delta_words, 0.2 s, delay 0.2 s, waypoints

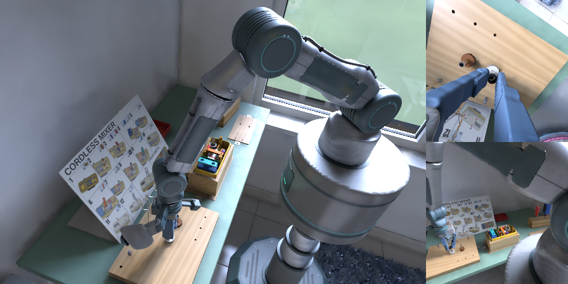R -48 803 489, 0 100 -2, -15 -2 -99, 17. Base. Camera 1661, 7 66 75, 99 -10 0

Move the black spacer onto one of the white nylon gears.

R right 1 away 2 tipnear 2 close 3 B500499500
